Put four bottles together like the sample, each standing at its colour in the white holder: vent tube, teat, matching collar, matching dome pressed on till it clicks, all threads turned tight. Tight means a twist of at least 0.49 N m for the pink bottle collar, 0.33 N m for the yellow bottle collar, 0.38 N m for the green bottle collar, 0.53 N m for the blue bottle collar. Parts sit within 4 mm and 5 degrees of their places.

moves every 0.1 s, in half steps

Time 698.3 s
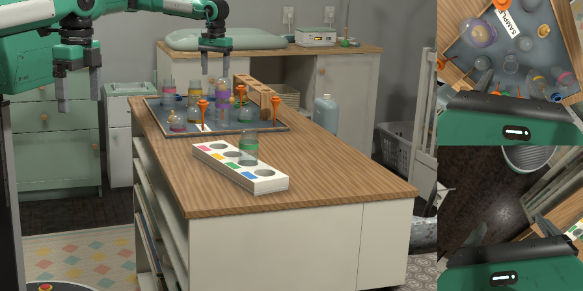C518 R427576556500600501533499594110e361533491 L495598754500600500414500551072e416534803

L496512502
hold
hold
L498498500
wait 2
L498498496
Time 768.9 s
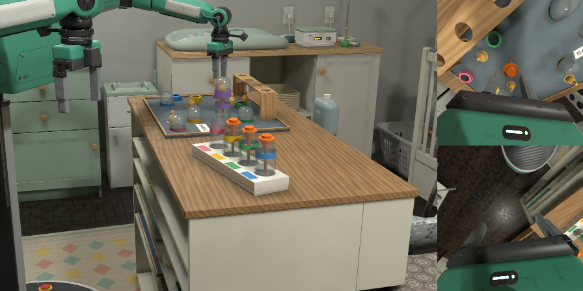C518 R427576556500600501533499594110e361532491 L499606792500600499449500414045e408530805

L498498498
hold
hold
hold
L498496496
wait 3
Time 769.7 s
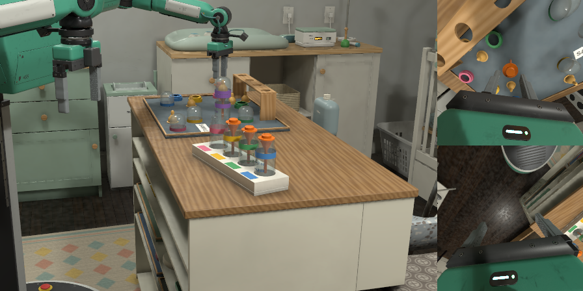C518 R427576556500600501533499594110e361532491 L499606792500600500449500414045e408530805

L496510498
L496524496
L496530496
L498524498
L498512500
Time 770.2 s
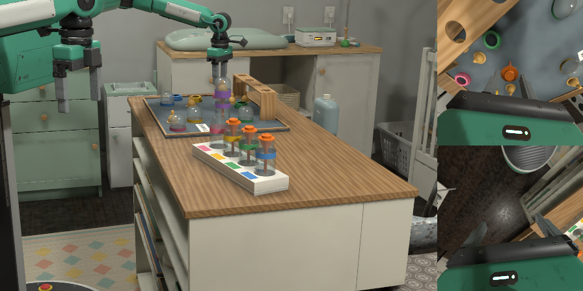C518 R427576556500600501533499594110e361532491 L499611792500600500449500414045e410531805

hold
hold
L496498498500500500476
hold
hold
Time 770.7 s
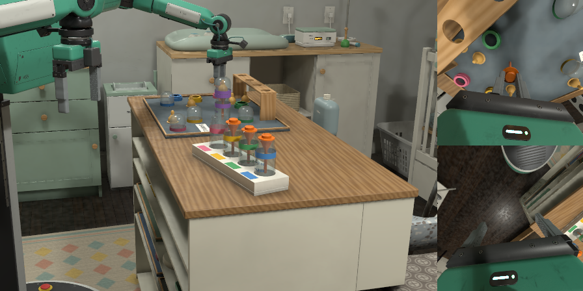C518 R427576556500600501533499594110e361532491 L499612792500600500449500414023e410531805

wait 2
L498496500
hold
L498494498
L498490498
L498476496
L498460490
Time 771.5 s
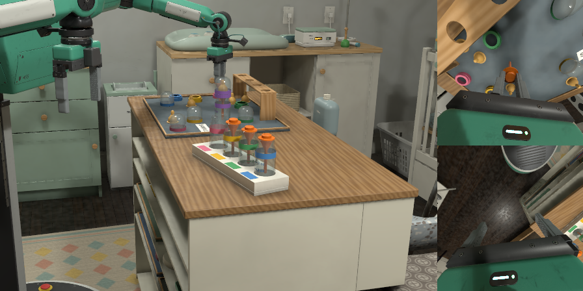C518 R427576556500600501533499594110e361532491 L499609791500600500449500414023e409530805

L498440470500502500500
L496428448500504500500
L498428426500506500500
L498434412500506500500
L498438406500506500500
